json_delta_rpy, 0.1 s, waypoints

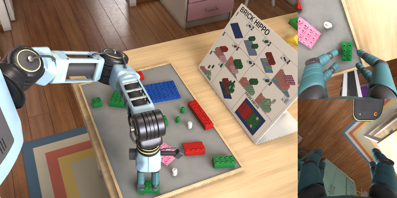R 412 -323 347, 0 0 -100, 0 100 0, 112, tips 19 -66 131, 19 66 131, -19 66 131, -19 -66 131. L 401 216 69, -1 0 -100, 32 -95 0, 43, tips 19 30 131, 19 -29 131, -19 -29 131, -19 30 131. Base. Camera 584 -304 913, -23 68 -70, 94 33 0

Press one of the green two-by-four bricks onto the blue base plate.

{"right": {"position": {"x": -0.1, "y": 0.2, "z": 0.5}, "rotation": {"roll": 0.0, "pitch": 0.1, "yaw": 0.0}}, "left": {"position": {"x": 1.4, "y": 0.8, "z": -0.4}, "rotation": {"roll": 0.2, "pitch": 0.0, "yaw": -0.8}, "grip": 0.39, "thumb": {"thumb_x": 0.0, "thumb_y": 0.2, "thumb_z": 0.0}, "index": {"index_x": 0.0, "index_y": 0.0, "index_z": 0.1}, "middle": {"middle_x": 0.0, "middle_y": 0.0, "middle_z": 0.1}, "ring": {"ring_x": 0.0, "ring_y": 0.0, "ring_z": 0.1}}, "base": {"forward": 1.0, "left": 0.2, "turn_left": 0.0}}
